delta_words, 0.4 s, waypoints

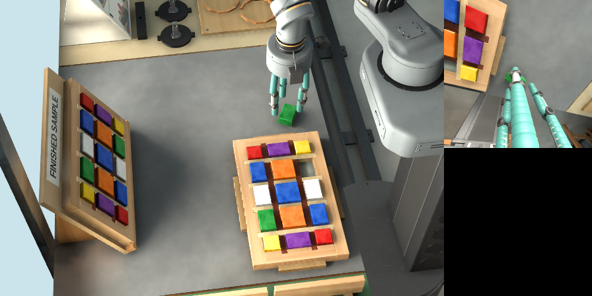R 122 1299 1108, 0 100 0, -94 0 35, 53. Base. Camera 1351, -2 80 60, 100 2 0

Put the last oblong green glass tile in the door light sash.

R left 2 down 22 ccw 1 open 7 B500500500
